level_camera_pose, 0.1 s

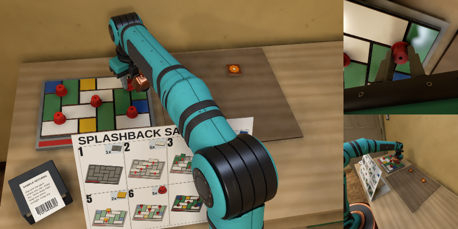R -89 832 733, 0 100 0, 78 0 63, 26. Base. Camera 884, 5 81 59, 100 -6 0
R478708433500600500578500563026 B500500500

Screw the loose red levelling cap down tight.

R478708433500600500578500563040
